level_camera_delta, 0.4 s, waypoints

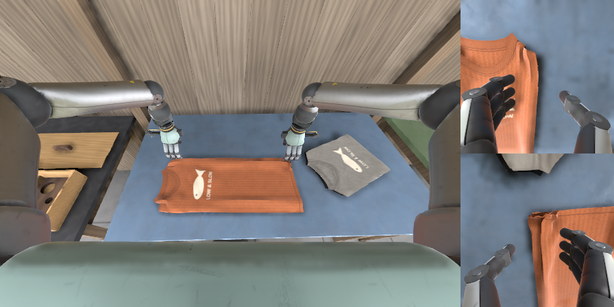R 280 611 441, 1 100 0, 1 0 -100, 74, tips 0 -47 145, 23 45 147, 0 45 147, -23 45 147. L -261 609 451, -1 100 0, 0 0 100, 74, tips 0 47 145, 23 -45 147, 0 -45 147, -23 -45 147. Base. Head 0 55. Camera 1540, 0 82 57, 100 0 0

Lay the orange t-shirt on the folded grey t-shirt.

R471500513500494500501t500500500i500500500m500500500r500500500 L500500500500500500501t500501500i500499500m500500500 B500500474 E499500
